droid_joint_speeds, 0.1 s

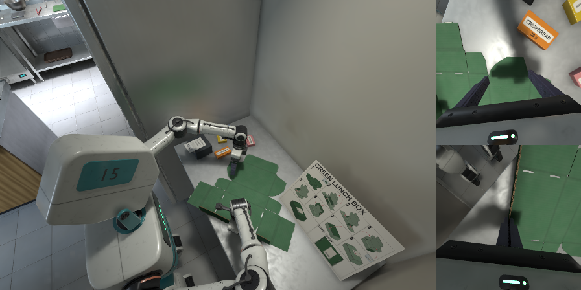R joints 114 19 -125 105 106 -58 -54, 427 -71 55, 4 3 -100, 78 62 5, 2. L joints 94 29 -106 59 104 -84 -14, 573 238 56, -9 -2 -100, 68 73 -8, 112. Torso joints 400. Base. Camera 252 -331 1066, 22 58 -78, 91 -41 -4

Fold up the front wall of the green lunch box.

[0.01, 0.01, 0.00, 0.02, -0.01, 0.00, 0.01, 1.00, -0.08, 0.16, 0.02, 0.13, -0.15, 0.23, -0.45, 0.13, -0.001, 0.000, 0.000, 0.00]
